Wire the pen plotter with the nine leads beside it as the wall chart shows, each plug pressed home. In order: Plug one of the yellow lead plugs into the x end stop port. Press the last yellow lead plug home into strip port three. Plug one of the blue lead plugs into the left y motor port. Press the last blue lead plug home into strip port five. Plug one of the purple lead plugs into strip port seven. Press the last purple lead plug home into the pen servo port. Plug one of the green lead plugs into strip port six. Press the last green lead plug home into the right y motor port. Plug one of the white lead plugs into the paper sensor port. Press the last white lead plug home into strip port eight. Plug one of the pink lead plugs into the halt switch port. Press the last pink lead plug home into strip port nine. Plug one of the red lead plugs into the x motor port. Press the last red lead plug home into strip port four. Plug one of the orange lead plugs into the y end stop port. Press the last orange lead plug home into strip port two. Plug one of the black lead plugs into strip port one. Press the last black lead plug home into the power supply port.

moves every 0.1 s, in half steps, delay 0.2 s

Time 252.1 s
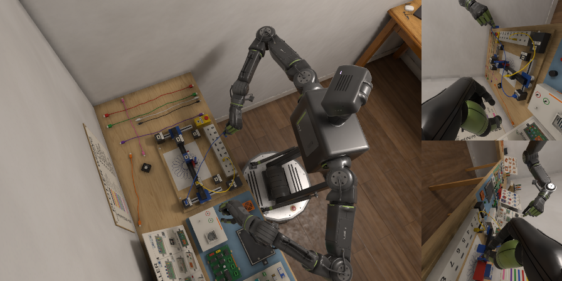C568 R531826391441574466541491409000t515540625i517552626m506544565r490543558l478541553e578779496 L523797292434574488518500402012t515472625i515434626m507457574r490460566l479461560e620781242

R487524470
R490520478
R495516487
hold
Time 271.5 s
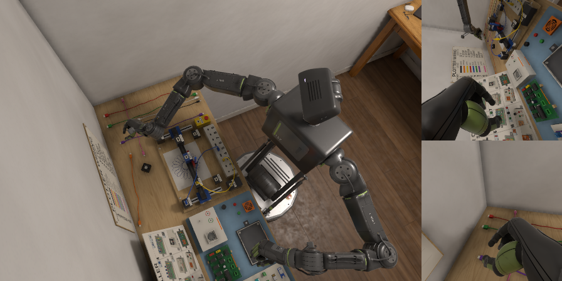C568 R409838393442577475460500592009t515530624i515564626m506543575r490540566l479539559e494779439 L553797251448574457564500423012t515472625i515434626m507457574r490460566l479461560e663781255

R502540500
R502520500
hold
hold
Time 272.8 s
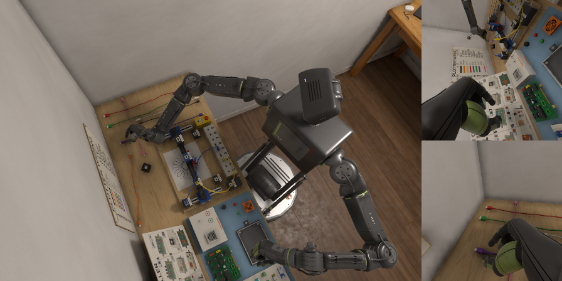C568 R408849393441577476462500593009t515530624i515564626m506543575r490540566l479539559e494784434 L554797251448574457564500423012t515472625i515434626m507457574r490460566l479461560e663780255

R484512500500494502500
R480516500500494500500
R482518500498494500500
R486520500
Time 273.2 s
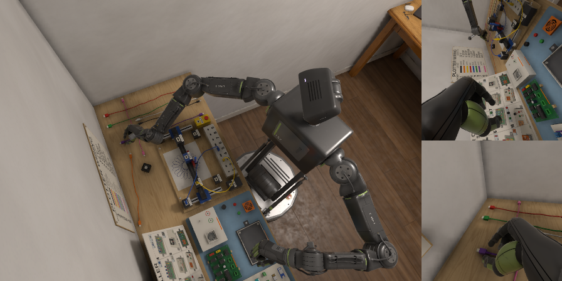C568 R405851393441577474459500591009t515530624i515564626m507543575r490540566l479539559e493785433 L553797251448574457564500423012t515472625i515434626m507457574r490460566l479461560e663780255

R490516500500498502500
R494512500
R500508500
R502502500
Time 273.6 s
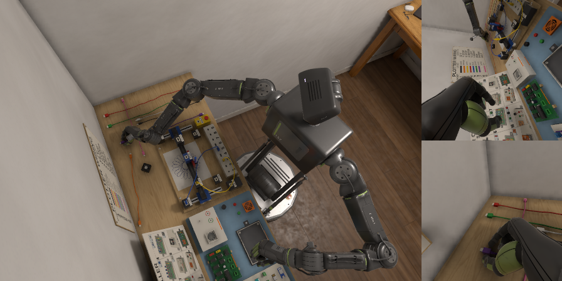C568 R402856393441576472457500590009t515530624i515564626m506543575r490540566l479539559e493788430 L553797251448574457564500423012t515472625i515434626m507457574r490460566l479461560e663780255

Rt499499500
hold
Ri500501500
R502502502
R500504502500498498500
R500506502t498498500i499501500
R500508502
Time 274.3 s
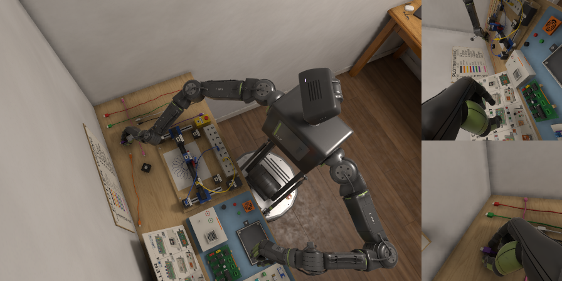C568 R402856393441576472457500590009t516530624i516564625m506543575r490540566l479539559e493789429 L554797251448574457564500423012t515472625i515434626m507457574r490460566l479461560e663780255

Rt497498500
hold
hold
Ri499502500
R502506502t498503500i500497500
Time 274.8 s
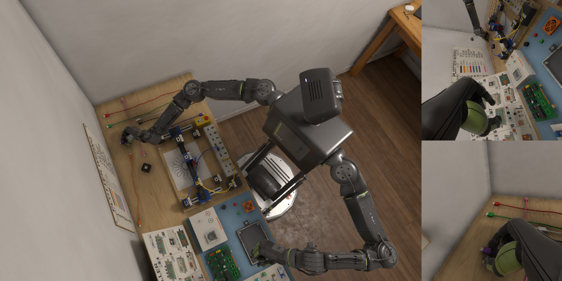C568 R402856393442576472457500590009t516529624i515564625m506543575r490540566l479539559e493789429 L554797251448574457563500423012t515472625i515434626m507457574r490460566l479461560e663781255

Rt499504500
hold
Rt499505500i500495500
Rt499504500
Rt499504500i501495500
Rt499504500i501493500
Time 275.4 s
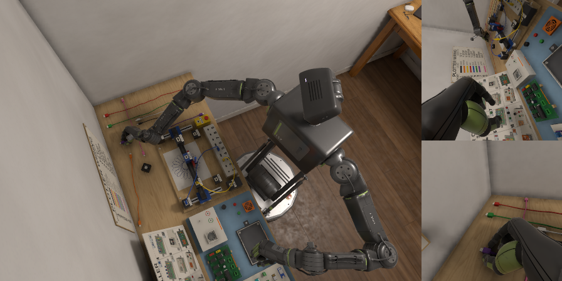C568 R402856393442576472457500590005t516532624i516562626m506543575r490540566l479539559e494789429 L554797251448574457563500423012t515472625i515434626m507457574r490460566l479461560e663781255

R502506498t499505500
Rt499503499i500495498m500500499
Rt499509497i501490496m500500497r500500498l500500498
Rt500514494i502485493r500500497
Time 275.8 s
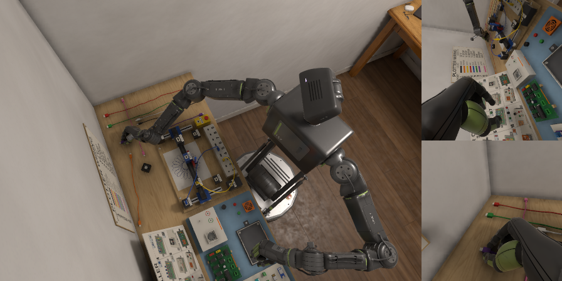C568 R402856394442576472457500590001t516535625i516559627m506543575r490540566l479539559e494789429 L554797251448574457563500423012t515472625i515434626m507457574r490460566l479461560e663781255

Rm500500497l501500497
Rt500515495i502484494m500500497r500500497
Rm500500497r500500497l501500498
hold
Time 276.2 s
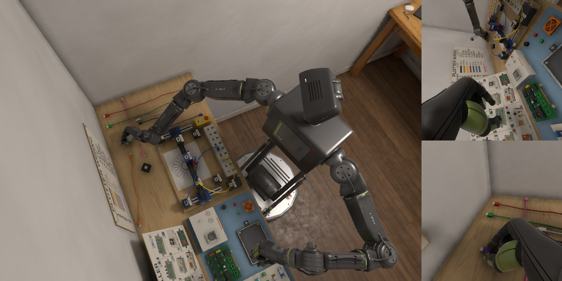C568 R402856393442576472457500590000t516536624i516558625m507544572r490540564l479539557e493789429 L554797251448574457564500423012t515472625i515434626m507457574r490460566l479461560e663781255

Rt500514495m500500497r500500497l500500498
hold
R502504500m500500497r500500497l500500498
R502496500
R502486500m500500497r500501498l500501498
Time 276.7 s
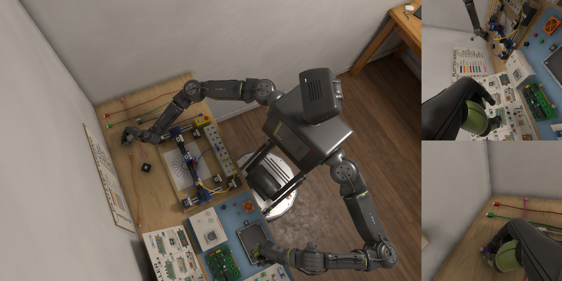C568 R402856393442576472457500590000t516536624i516558625m507544567r490540560l479539554e493789429 L554797251448574457564500423012t515472625i515434626m507457574r490460566l479461560e663781255

R502470502500498498500e496478512
R506454504502498498500t501510497i502489497m500500497r499501498
R512440506502494496500t500506498i501493498m500501498r499501499l500501499
R516432508504492492500m500501500r499502499
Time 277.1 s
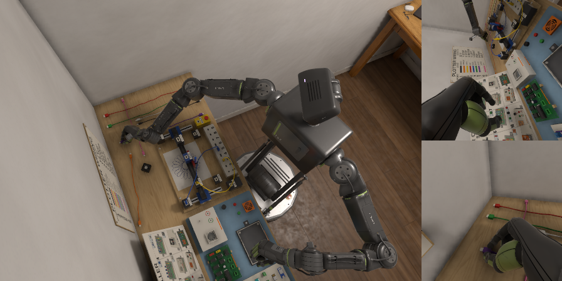C568 R402853393443577472456500590000t516536624i516558626m507544565r490541558l479540552e493787430 L553797251449574457564500423012t515472625i515434626m507457574r490460566l479461560e663781255

R522424512508488486500t500507498i501491497r500501500l500501500
R530420514510482482500t501508498
R536412517514478480500r500500501
R544406519518474476500t501510497i502491497r500501500e517452550
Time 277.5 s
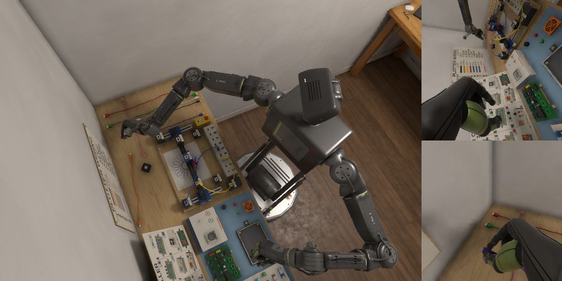C568 R406838395451582471449500586001t515535624i516558626m507545564r490542557l478541552e494779438 L554797251448574457564500423012t515472625i515434626m507457574r490460566l479461560e663781255

R550400521522470474500t501511496i502489496m500500499e515452542
R554396523524466472500t501513496i502488496r500501499l500500499
R554394521528462472500t501514495i502486495
R552392519530460474500t501515495i502485494
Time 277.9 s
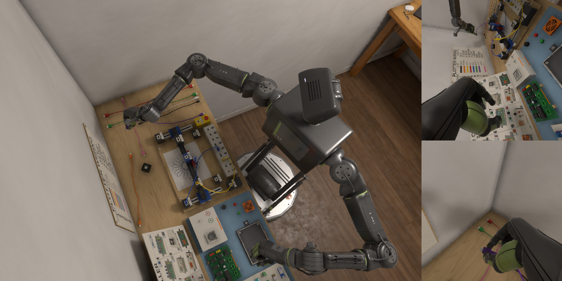C568 R416819400472593476433499574001t516536624i516558626m507545564r490543557l478542552e497770449 L553797251448574457563500423012t515472625i515434626m507457574r490460566l479461560e663780255

R550392517530456478500r500500499
R548394517532454480500
R548394513532452484500
R546396511532450488500
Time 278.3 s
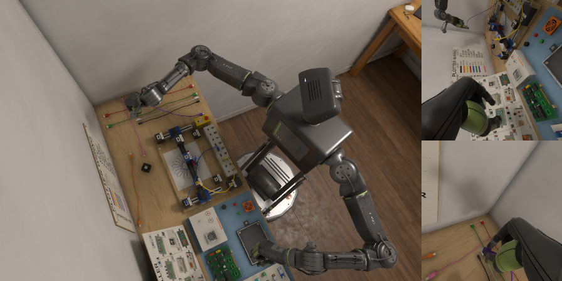C568 R427796404495600492414499550000t516536624i516557625m507545563r490543556l478542551e500763455 L553797251448574457563500423012t515472625i515434626m507457574r490460566l479461560e663781255

R544398511532448490500e502470498
R542398511532448494500e502466496
R540400509532448498500t502510497i502490497e502470496
R542402505532446499500t501507498i501493498e500472492
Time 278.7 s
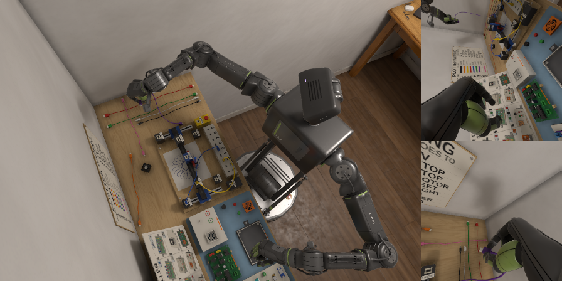C568 R437774408502599515401500515000t516536624i516557625m507545563r490543556l478542551e501758455 L553797251448574457564500423012t515472625i515434626m507457574r490460566l479461560e663781255

R544408493528444504500m500500501r500500501l501500501e502472494
R548418479526442506500
R551428465524440508500r500500502
R553436453520440510500
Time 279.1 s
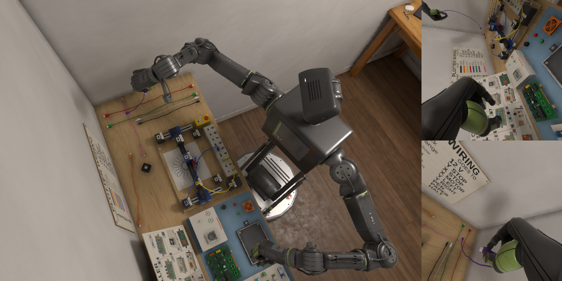C568 R445754408490593535403499475001t516536624i516558626m507545564r490543556l478541551e502752455 L553797251449574457563500423012t515472625i515434626m507457574r490460566l479461560e663781255

R555446443516440510500
R555450435514440510500
R555456431512440512500m500500501l500500501
R557460425510440512500t501509497i502491497e498478484
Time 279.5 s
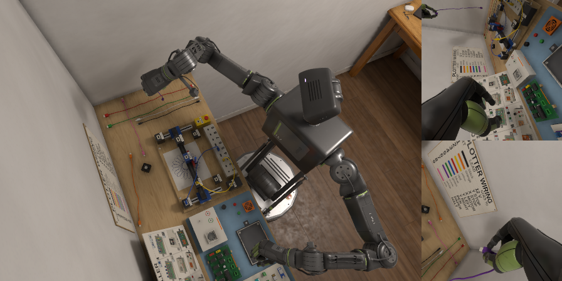C568 R456741398467586538424500435001t516536624i516558626m507545564r490543558l479541552e501747453 L554797251448574457564500423012t515472625i515434626m507457574r490460566l479461560e663781255

R557464421506440512500t501510497i502490497m499500500r500500499l500500499
R555466419504440512500t501512496i502488496m500500499
R553472417504440512500t501513496i502487495m500500498r500500498
R553474415502440512500t501514496i502485495
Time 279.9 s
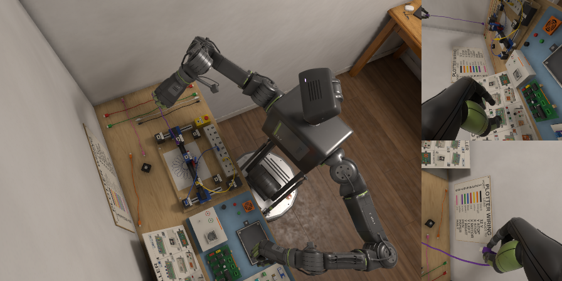C568 R466733380445580524460500408001t516536624i516558626m506545565r490543558l478541552e501743449 L554797251448574457564500423012t515472625i515434626m507457574r490460566l479461560e663781255

R553476413500440510500t501515495
R553478411498440510500e489490464
R551480409498442510500i502485494e489490460
R549482409498442510500t502515495e487492454
